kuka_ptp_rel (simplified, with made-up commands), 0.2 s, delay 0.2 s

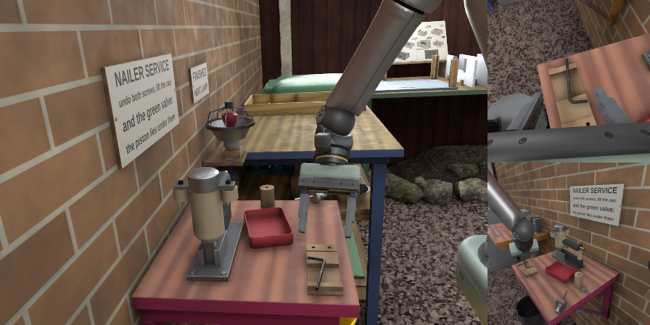R joints 27 16 0 133 48 53 38, 389 -26 81, 13 60 -79, 98 -21 0, 74. Torso joints 383. Camera 429 643 441, 15 -94 -32, -99 -13 -6

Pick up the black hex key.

PTP_REL {A1 -0.78, A2 3.54, A3 1.82, A4 0.68, A5 4.50, A6 -2.42, A7 -3.56}
GRIP(30.1)
